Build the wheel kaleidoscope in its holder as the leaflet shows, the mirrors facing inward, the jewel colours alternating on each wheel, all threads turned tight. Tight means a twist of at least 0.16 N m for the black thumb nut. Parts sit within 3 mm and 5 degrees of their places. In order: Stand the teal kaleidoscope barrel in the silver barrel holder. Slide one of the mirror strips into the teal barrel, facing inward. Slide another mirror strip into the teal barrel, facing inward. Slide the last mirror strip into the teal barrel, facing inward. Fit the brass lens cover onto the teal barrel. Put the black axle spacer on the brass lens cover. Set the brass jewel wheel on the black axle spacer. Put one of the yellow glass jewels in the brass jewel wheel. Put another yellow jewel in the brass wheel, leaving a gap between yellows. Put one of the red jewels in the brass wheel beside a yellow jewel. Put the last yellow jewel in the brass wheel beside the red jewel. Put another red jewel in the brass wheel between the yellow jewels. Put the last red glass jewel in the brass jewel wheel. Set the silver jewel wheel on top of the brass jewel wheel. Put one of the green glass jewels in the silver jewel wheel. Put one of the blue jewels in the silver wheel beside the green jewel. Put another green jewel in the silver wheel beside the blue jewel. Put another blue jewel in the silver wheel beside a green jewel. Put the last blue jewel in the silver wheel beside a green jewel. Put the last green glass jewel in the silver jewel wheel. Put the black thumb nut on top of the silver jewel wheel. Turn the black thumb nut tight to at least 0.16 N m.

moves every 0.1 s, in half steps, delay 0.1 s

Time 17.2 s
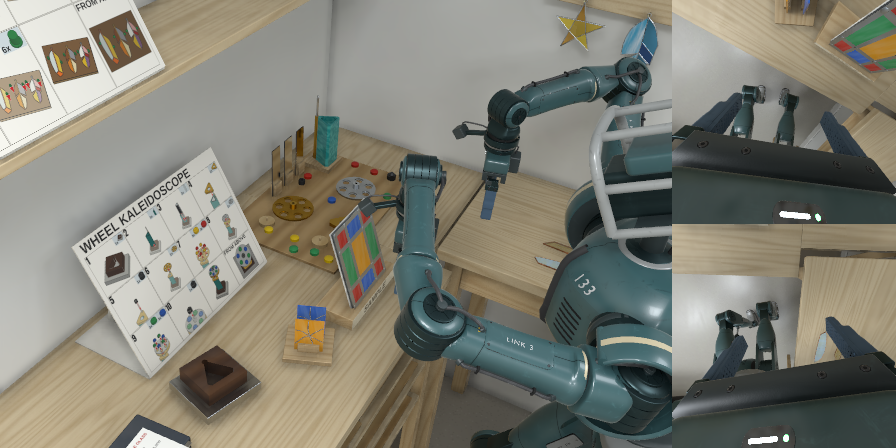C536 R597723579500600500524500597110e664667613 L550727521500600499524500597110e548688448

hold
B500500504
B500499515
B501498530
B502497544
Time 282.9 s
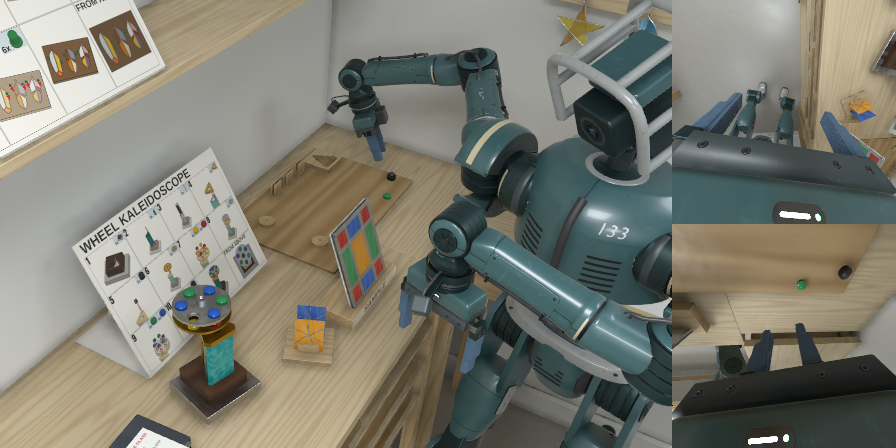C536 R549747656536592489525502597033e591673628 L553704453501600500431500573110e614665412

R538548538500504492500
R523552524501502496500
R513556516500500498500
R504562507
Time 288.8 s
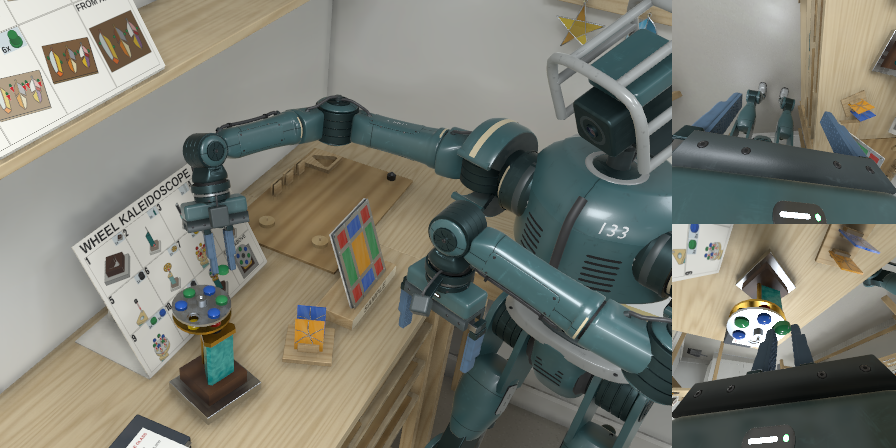C536 R464724513516589458594499534021e513684582 L553704453501600500431501573110e614665412

R459496434501512502500e480496425
R472504462501508502500e489500454
R485512484500504502500e496502483
R495510497
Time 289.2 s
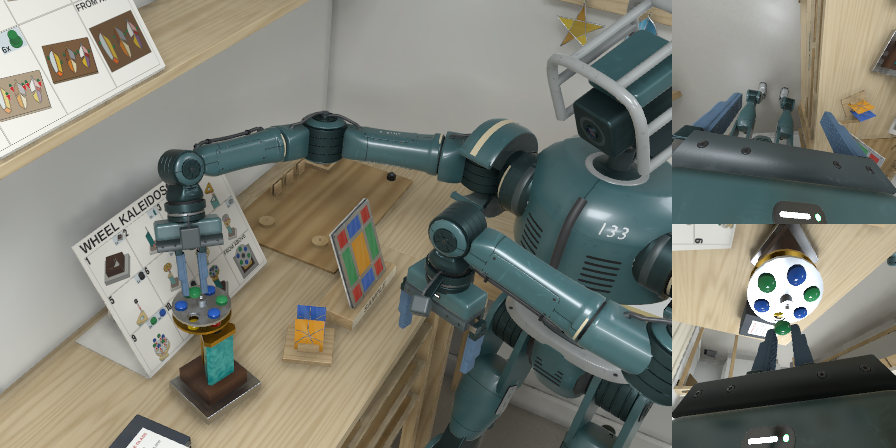C536 R455723498512589457597500525021e508683566 L553704453501600500431501573110e614665412

hold
hold
hold
hold
R502512492
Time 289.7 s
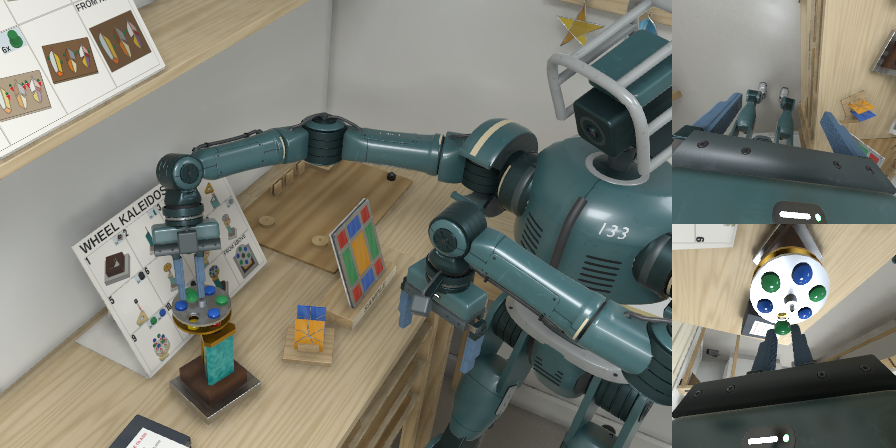C536 R454724498511589456597500525021e508683565 L553704453501600500431500573110e614665412

R504522484
R505524481
R504520483500498500500
R504518491
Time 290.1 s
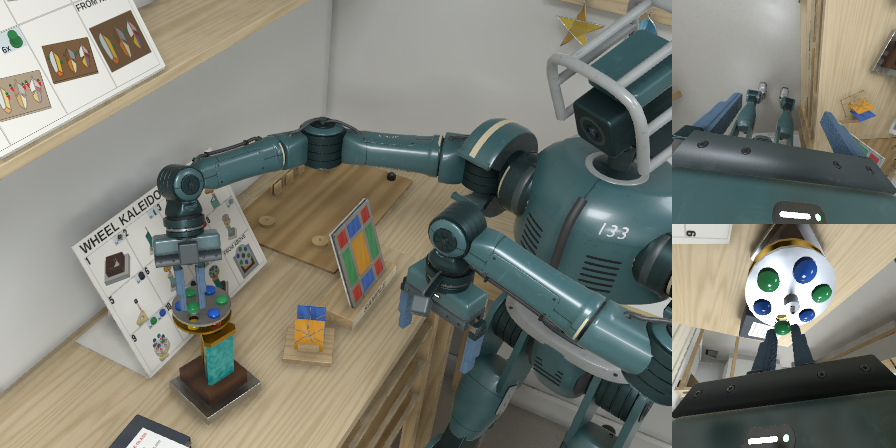C536 R455728495511589456597500525021e508685564 L553704453501600500431501573110e614665412

R500514498
R500512500
R500512500
hold
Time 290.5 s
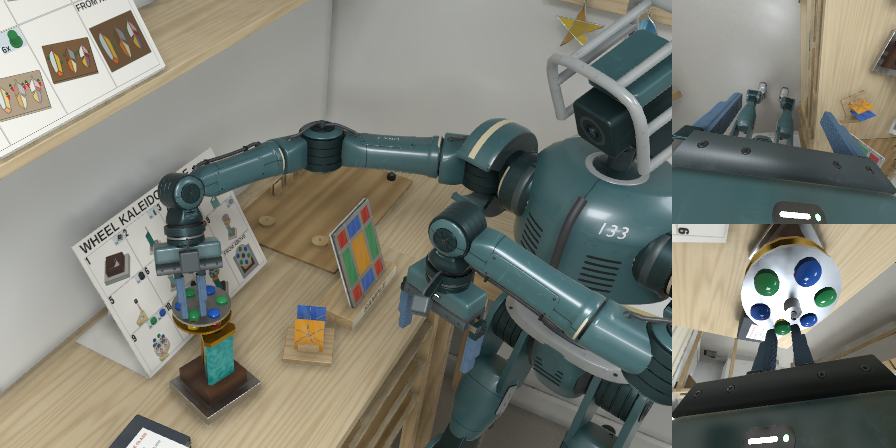C536 R455732494511589456597500526021e508686563 L553704453501600500431500573110e614665412

hold
R500500500
hold
R500500500500500500510
R500500500500500500505
hold
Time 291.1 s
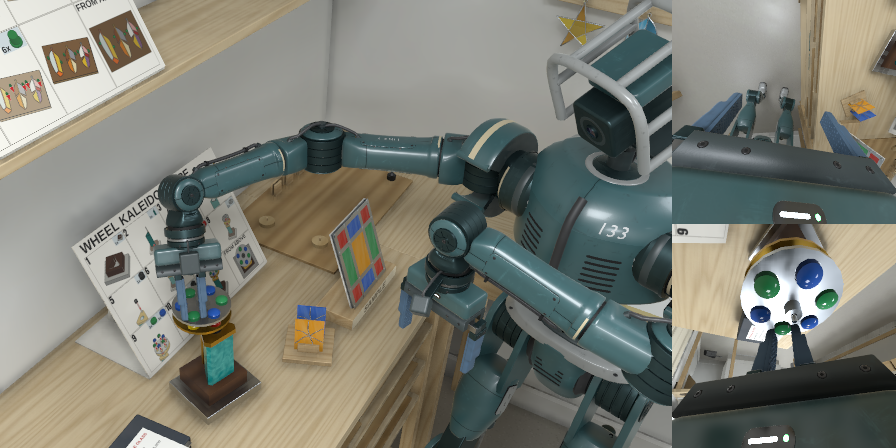C536 R455732494511589456597500526021e508686563 L553704453501600500431500573110e614665412

hold
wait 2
R500498500
R500482500
R503464505500500500512
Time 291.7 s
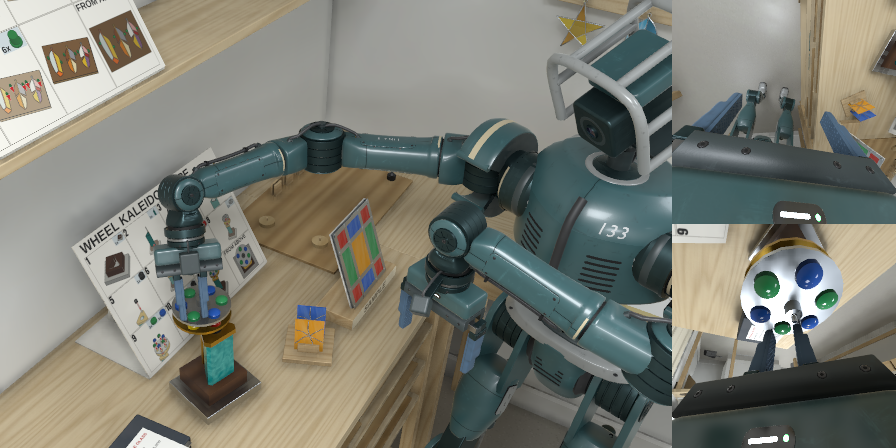C536 R455732494511589456597500526026e508686563 L553704453501600500431500573110e614665412

R514446526502498500500
R528442554504494501500
R543472583506490501500
R555508602506488501500
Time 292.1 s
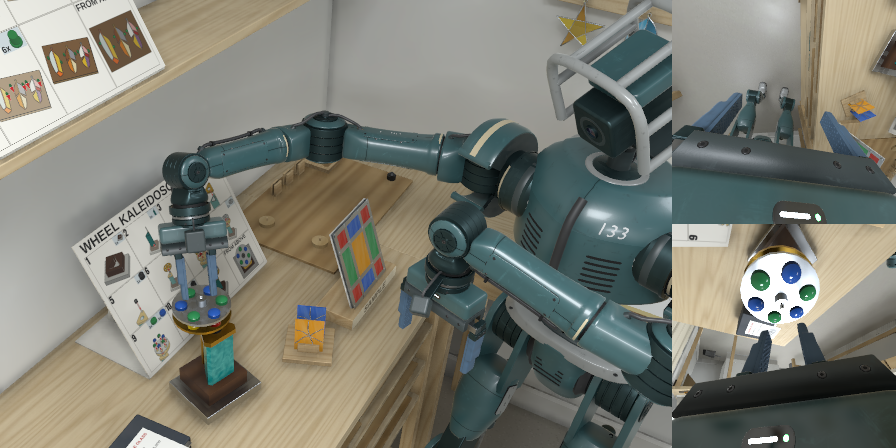C536 R458722500512590458596500528038e509683569 L553704453501600500431500573110e614665412

R559526612506488501500
R561528612508486502500
R561528612508486502500
R561526612506486501500
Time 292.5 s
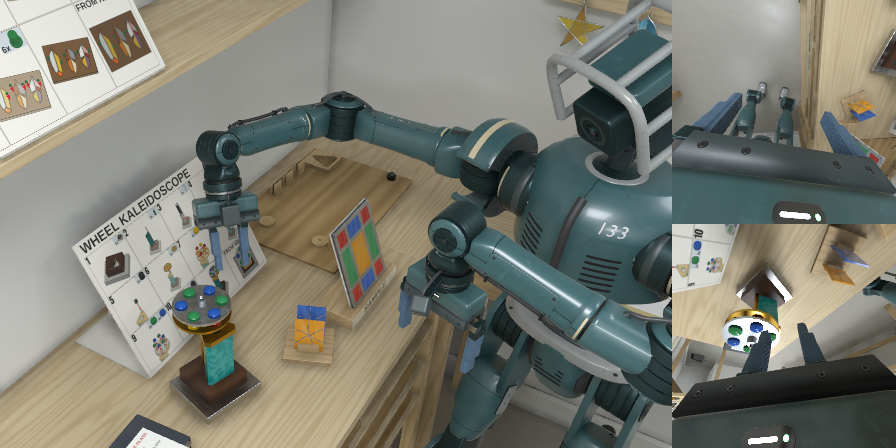C536 R471725523513592464593501536038e519684592 L553704453501600500431500573110e614665412

R560528614506486501500
R558528613508486502500e574494574
R559528612508486502500e578498567
R559530612508486502500e582496560
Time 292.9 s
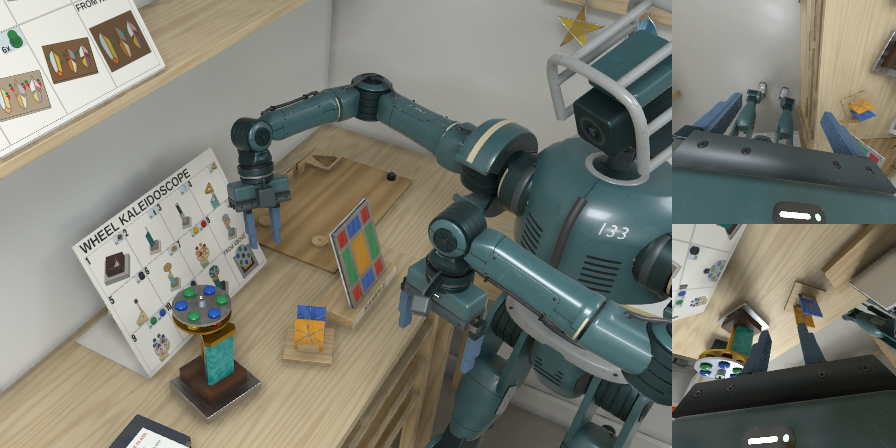C536 R484731548514594470589501545038e535682611 L553704453501600500431500573110e614665412

R559530612507486504500e586494552
R559528612507488504500
R557528609505488503500
R557528609506486501500
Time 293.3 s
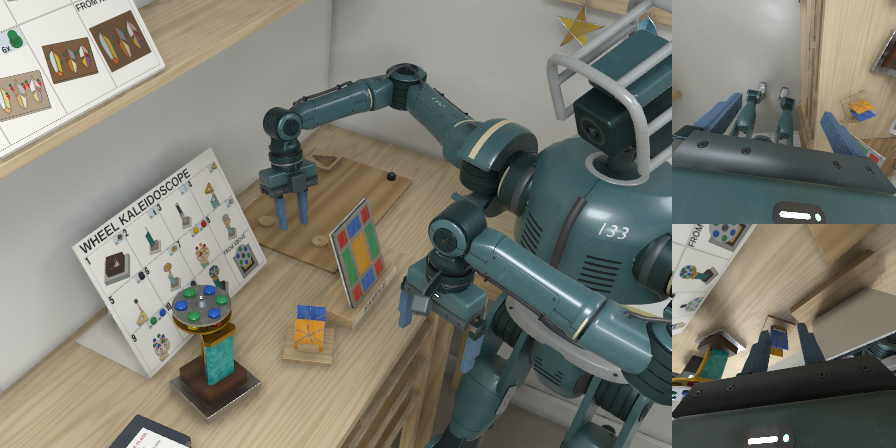C536 R498738572513596476584502554038e554681623 L553704453501600500431500573110e614665412

R557528609507486504500e589496524
R557530611507488504500e586500517
R557530609505488503500e584494511
R557530611507488504500e579494505
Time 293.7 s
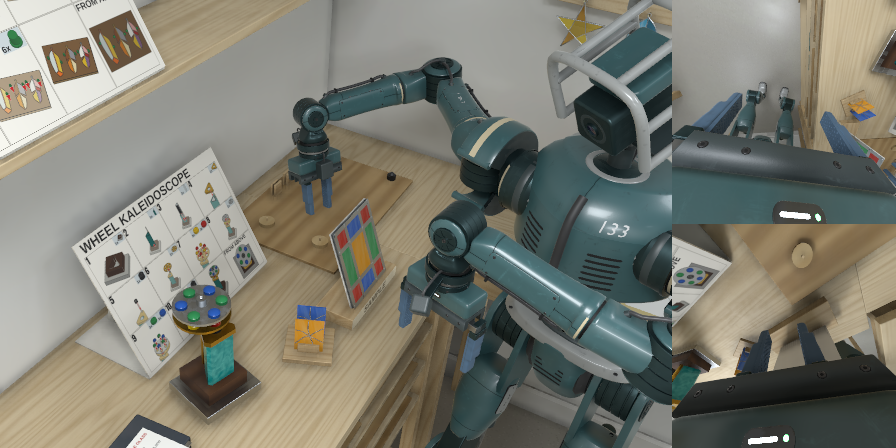C536 R511745596512598482578502562038e574679628 L553704453501600500431500573110e614665412

R555528611507486506500e574498502
R557530611505486505500e562506499
R555532609505488503500e559504496
R556534607505488503500e543482494
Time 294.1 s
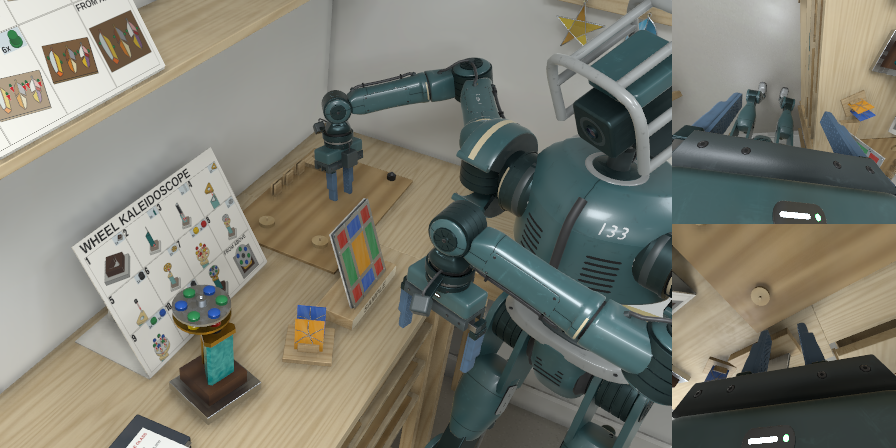C536 R524752620510599487572502569038e590679629 L553704453500600500431500573110e614665412

R558532607505486505500e518442492
R558532607505486505500e502438492
R557532609507486506500e497464495
R555532611507486506500e502496499
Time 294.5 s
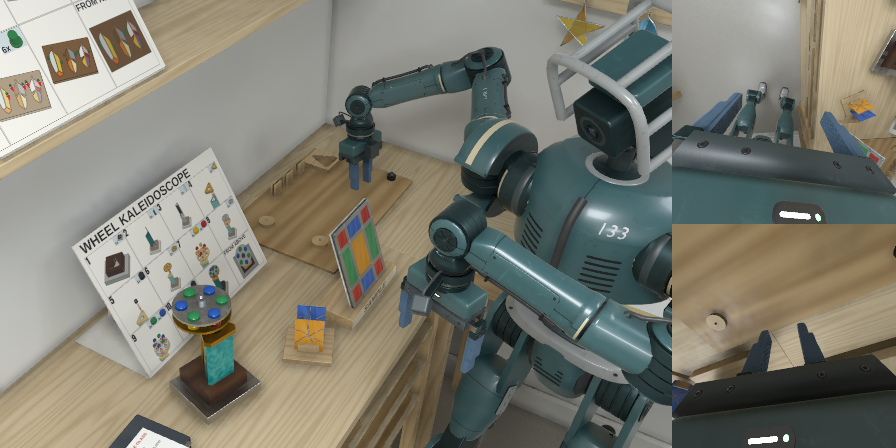C536 R536759644507599491565502576038e595671627 L553704453500600500431500573110e614665412

R555532609505488505500e505524503
R553532608504488507500e507540504
R552530604504486507500
R550530599505488505500
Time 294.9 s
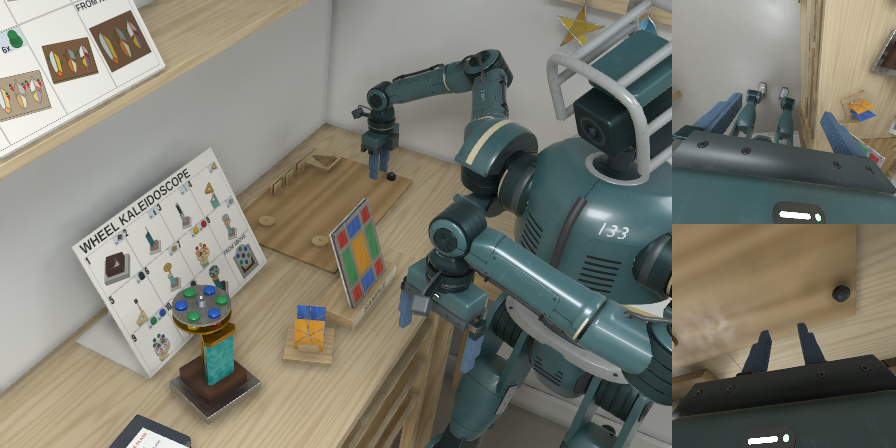C536 R549767669502600496558502582038e596675628 L553704453501600500431500573110e614665412

R540530580503490503500
R528530561503492503500
R515528532
R504522509502498500500
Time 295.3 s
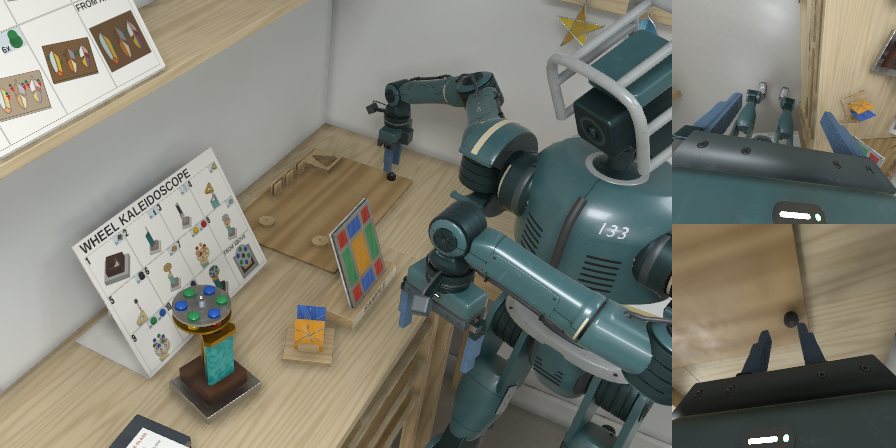C536 R559774687499600498551502586038e594688628 L553704453501600500431500573110e614665412

R500512500
R500504500
hold
hold
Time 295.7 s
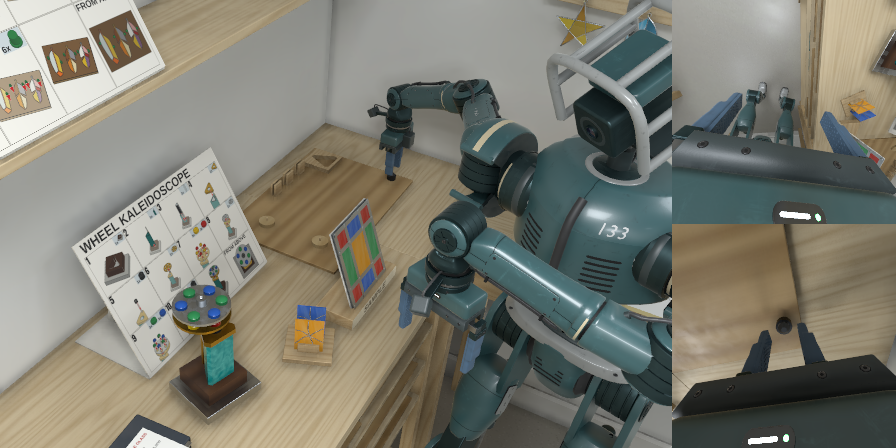C536 R560777688499600499550502586038e592691628 L553704453501600500431500573110e614665412

hold
R500514500
R500526500
R498528500
R498524500
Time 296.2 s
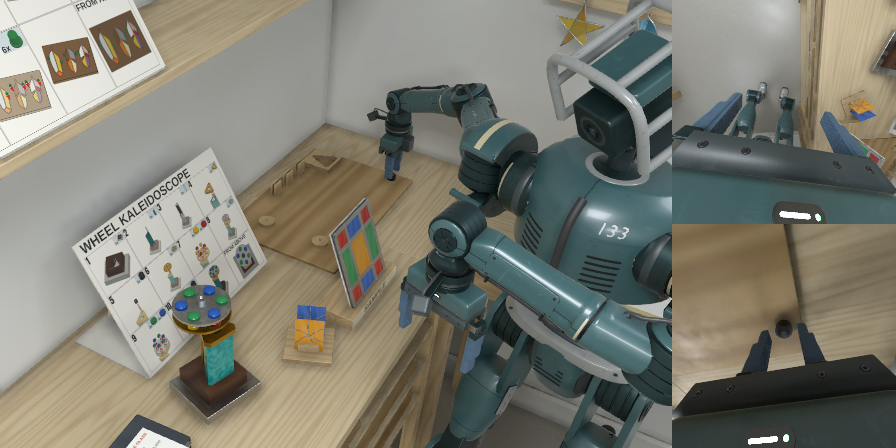C536 R560781688499600499550502586038e592693628 L553704453501600500431500573110e614665412

R500516500
hold
R500502500
R500502500498500500462
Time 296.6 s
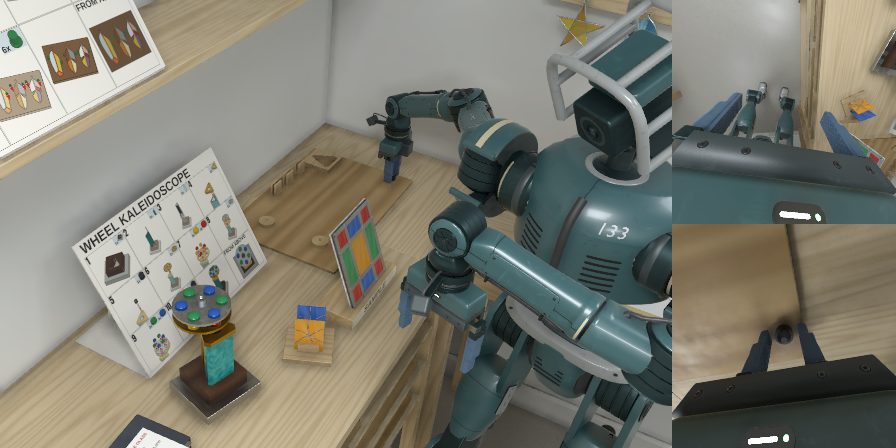C536 R559783688499600499550502586038e590696628 L553704453501600500431500573110e614665412

hold
R500500500500500500500
hold
hold
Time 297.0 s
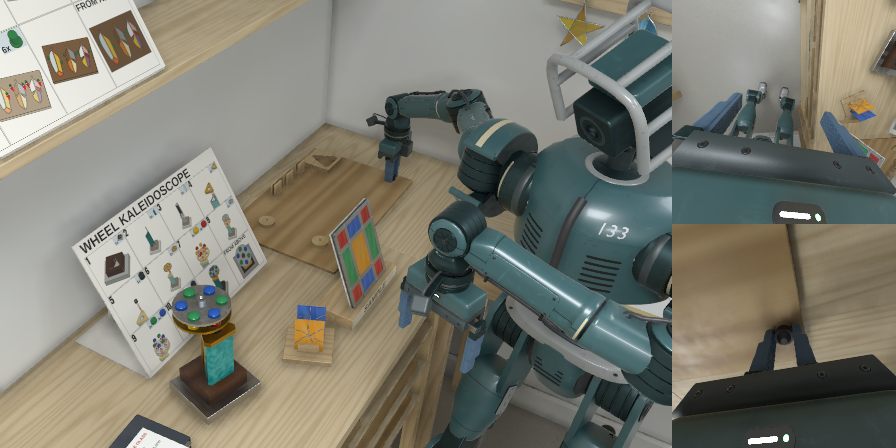C536 R559784688499600498550502586024e590697627 L553704453501600500431501573110e614665412

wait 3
R500482500
R497464497500496500500
R475456475500480500500
R448454452500462500500e516442504
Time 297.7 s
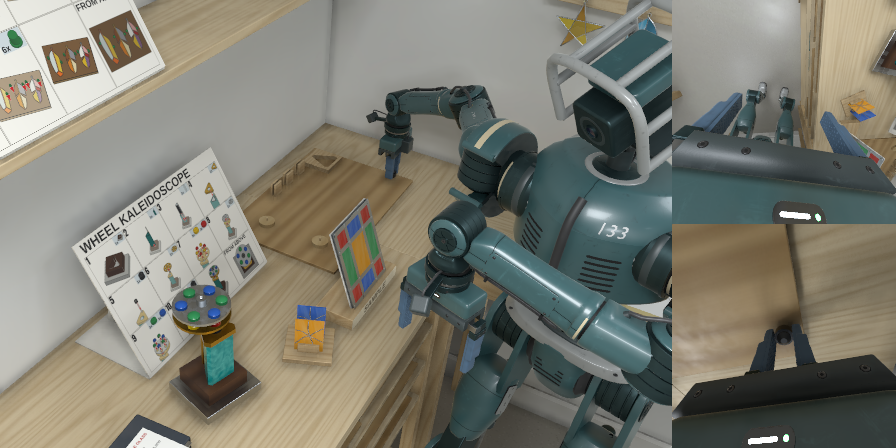C536 R559780688499600499549502587024e591694628 L553704453501600500431501573110e614665412

R426456434500448500500e503440505
R414462423498440500500e487448501
R409466420498434500500
R411466420500434500500
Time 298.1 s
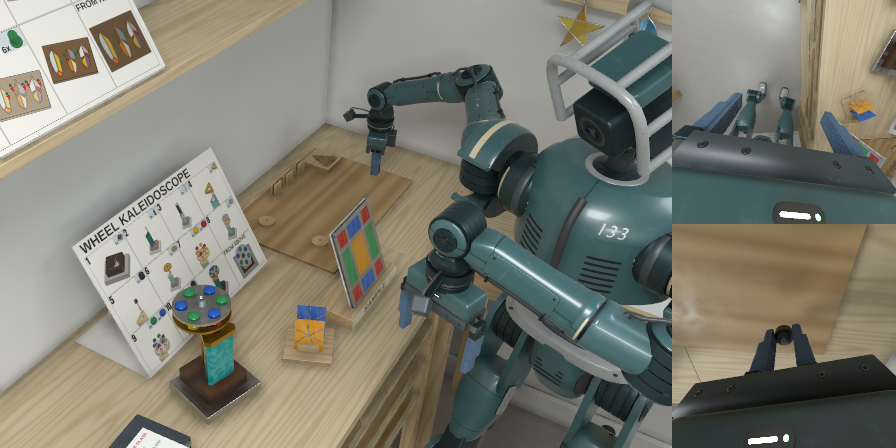C536 R544770675499600499515501599024e592681628 L553704453501600500431501573110e614665412

R409464418500434502500
R411464420498436501500
R410466422498436500500
R411466420500436500500
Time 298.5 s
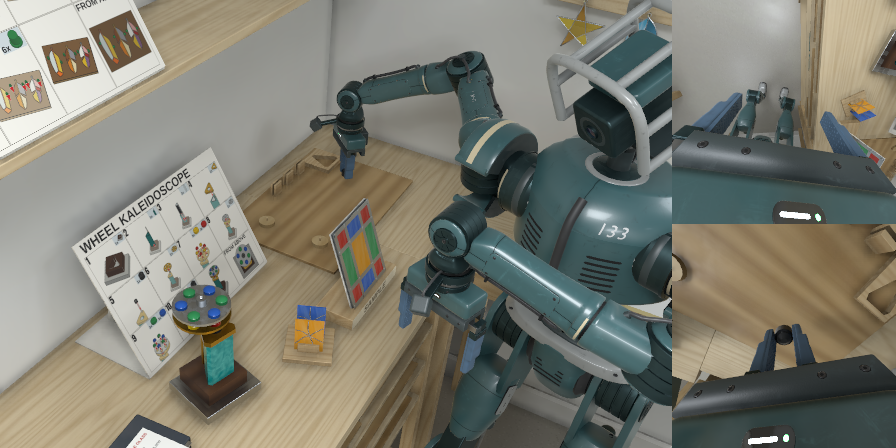C536 R524762657499600499465501594024e585675628 L553704453501600500431501573110e614665412

R414464415500436500500
R419462410500434500500
R429464406500434500500
R434464401500434500500
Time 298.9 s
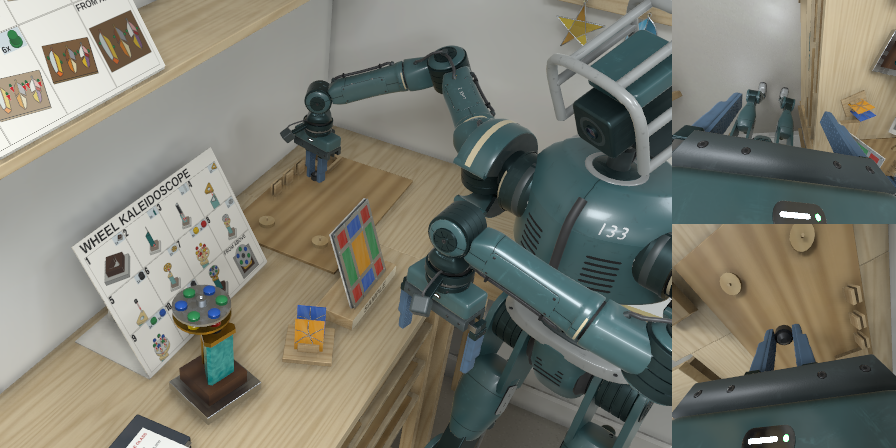C536 R505753639500600499424500565024e574673627 L553704453501600500431501573110e614665412

R439462398498436500500
R441462397498436500500
R442464395500436502500
R444464395500436502500
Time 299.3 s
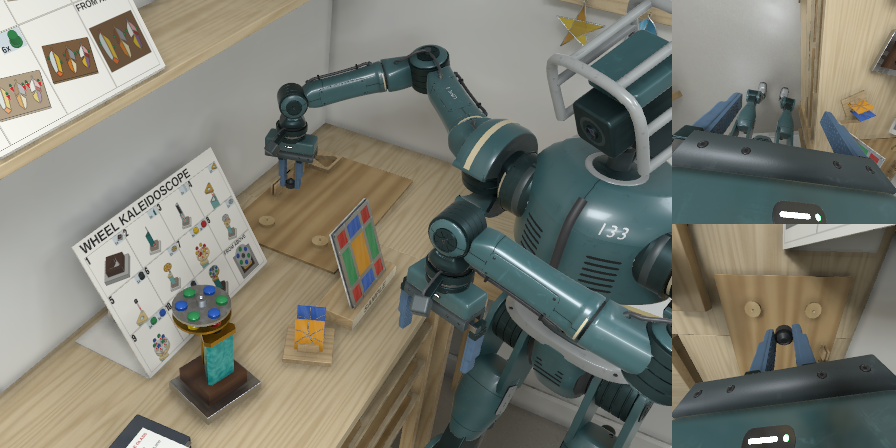C536 R491745616500600499402500520024e562672625 L553704453501600500431501573110e614665412

R444462395500436500500
R444462393500434500500
R444466393500436500500
R447468390500436500500
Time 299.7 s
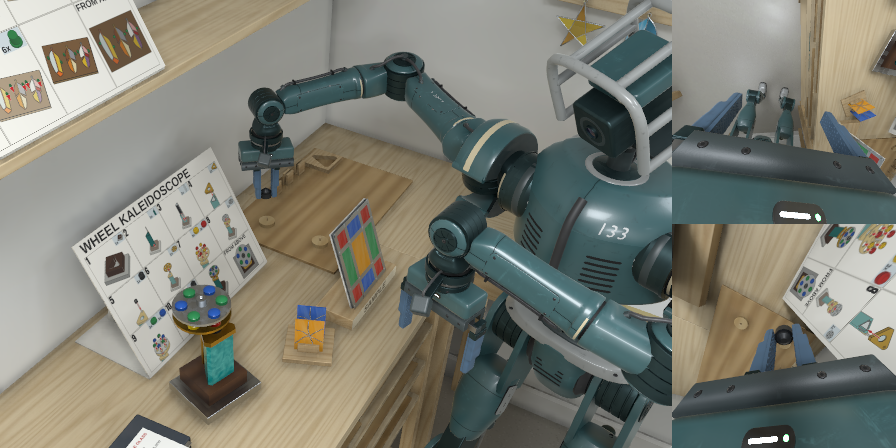C536 R478736593500600499405499470024e548675619 L553704453501600500431501573110e614665412

R456472386498434500500
R465476382500434500500
R472482380500434502500
R477488377500434502500
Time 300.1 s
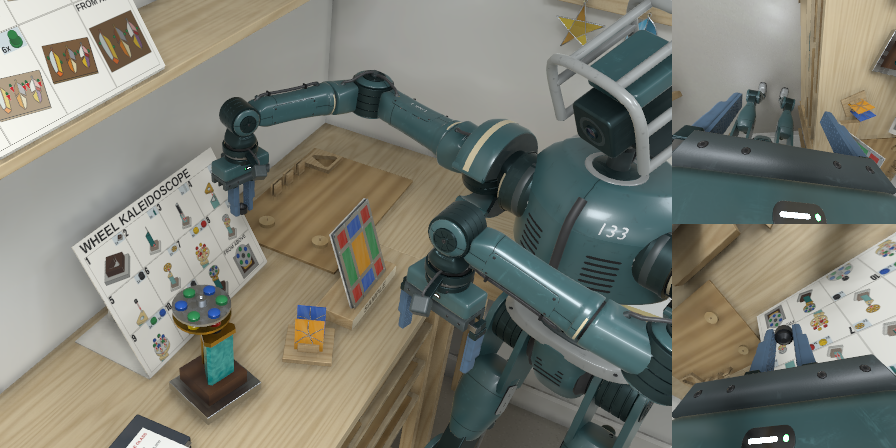C536 R468730568500600499431500427024e531681607 L553704453501600500431501573110e614665412

R479490377500436500500e437520422
R480488375500436500500e443514414
R481488376500436500500e450512409
R483490376500436500500e456510403
